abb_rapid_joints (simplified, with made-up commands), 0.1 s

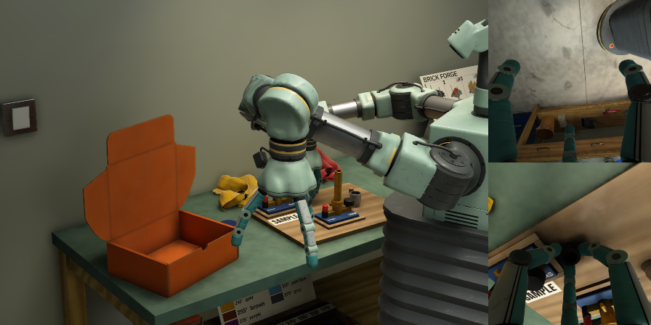R joints 85 36 -96 73 -120 96 2, 592 -263 36, 0 0 -100, -99 -12 0, 27, tips 0 -22 147, 19 11 147, -18 11 147. L joints 113 20 62 105 18 128 91, 183 581 334, 0 0 -100, 0 -100 0, 142, tips 0 82 147, 71 -41 147, -71 -41 147. Torso joints 393. Base. Camera -419 1669 913, 50 -80 -33, -85 -53 0
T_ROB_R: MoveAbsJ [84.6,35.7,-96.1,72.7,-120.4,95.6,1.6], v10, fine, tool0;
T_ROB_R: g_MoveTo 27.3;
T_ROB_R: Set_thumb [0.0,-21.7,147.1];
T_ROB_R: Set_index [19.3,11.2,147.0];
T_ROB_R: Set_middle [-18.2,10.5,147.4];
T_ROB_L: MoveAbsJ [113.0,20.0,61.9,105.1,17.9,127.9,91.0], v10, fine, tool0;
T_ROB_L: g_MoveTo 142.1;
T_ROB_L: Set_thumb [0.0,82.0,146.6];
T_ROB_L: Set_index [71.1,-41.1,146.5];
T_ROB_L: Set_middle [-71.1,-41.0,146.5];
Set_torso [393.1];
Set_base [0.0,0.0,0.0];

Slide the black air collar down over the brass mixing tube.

T_ROB_R: MoveAbsJ [88.3,36.3,-96.7,74.4,-119.6,98.9,0.0], v150, fine, tool0;
T_ROB_R: g_MoveTo 10.4;
T_ROB_R: Set_thumb [0.0,-11.7,142.1];
T_ROB_R: Set_index [8.3,5.2,141.0];
T_ROB_R: Set_middle [-5.2,3.5,140.4];
